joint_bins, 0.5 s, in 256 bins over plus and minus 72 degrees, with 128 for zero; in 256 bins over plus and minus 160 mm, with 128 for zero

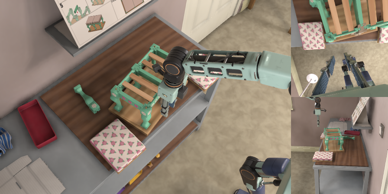R joints -16 34 -8 82 5 64 8, 579 108 1021, 0 0 -100, 0 -100 0, 38. Torso joints 369. Base. Camera 368 602 1966, 28 -44 -85, -82 -57 2

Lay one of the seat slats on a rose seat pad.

129 127 128 127 128 129 128 70 128 128 128 128
